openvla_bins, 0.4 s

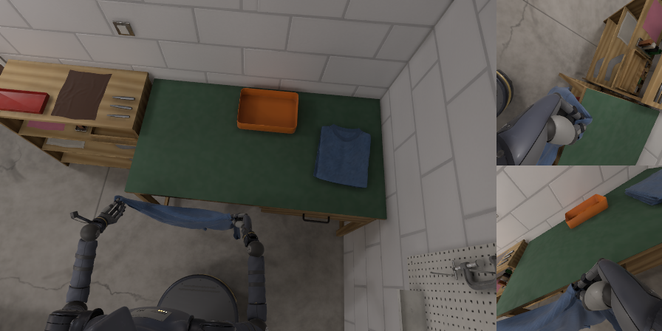R -83 250 1441, -82 -13 56, 47 -70 53, 0, tips 10 48 121, 22 47 124, 3 52 128, -13 47 122, -27 49 110. L -615 166 1426, 45 -72 53, 39 -38 -84, 0, tips 17 -46 123, 23 -56 127, 4 -46 125, -13 -47 121, -27 -49 110. Base. Camera 2361, 0 -36 -93

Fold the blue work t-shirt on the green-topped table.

130 127 128 88 116 158 1 128 128 128 128 128 128 128 128 128 128 128 128 128 128 128 129 121 130 128 127 126 0 128 128 128 128 128 128 128 128 128 128 128 128 128 128 128 128 128 128
